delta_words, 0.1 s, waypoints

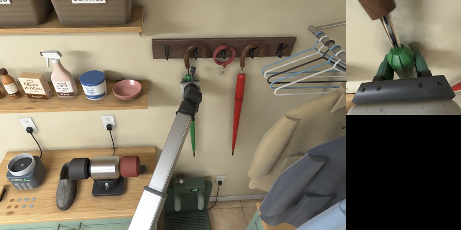R 97 741 1045, -4 22 97, 99 -11 6, 46. Camera 1303, 1 69 73, 100 -2 0

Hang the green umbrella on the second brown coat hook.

R down 1 tipaway 0 open 28
